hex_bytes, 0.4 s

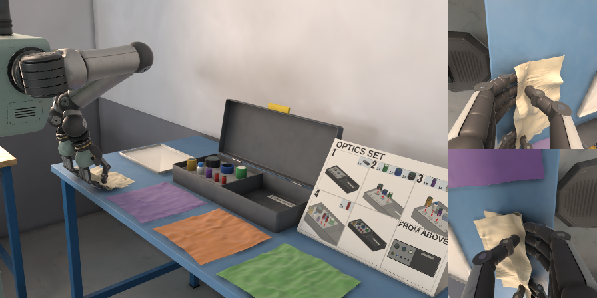R -431 620 1547, 25 94 22, -72 34 -61, 8, tips 0 -13 145, 23 12 146, 0 12 146, -23 12 146. L -526 620 1659, 26 94 21, 72 -33 61, 7, tips 0 13 145, 23 -11 147, 0 -12 147, -23 -11 147. Base. Camera 647, 1 30 95, 100 -2 0

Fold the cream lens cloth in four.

7FF84D7D278C7FF801DC98007DB7FD80082D7FB8008268018008238027F47BA7D1879800800E068008207FD8007DE8028007E28008007DE802800800800
